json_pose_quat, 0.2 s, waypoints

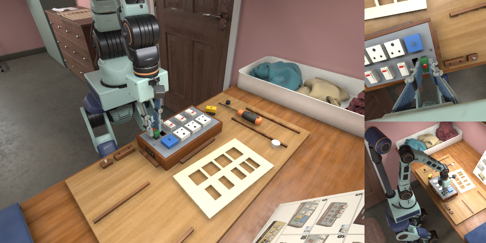R 353 -22 880, 0 0 -100, 14 -99 0, 18. Base. Camera 802 -225 1278, -65 45 -61, 58 82 -1
{"arm": {"position": [0.353, -0.022, 0.880], "rotation": [0.002, 0.998, 0.068, 0.000], "gripper": 0.018}, "base": [0.000, 0.000, 0.000]}

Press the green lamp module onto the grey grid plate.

{"arm": {"position": [0.353, -0.022, 0.877], "gripper": 0.000}}
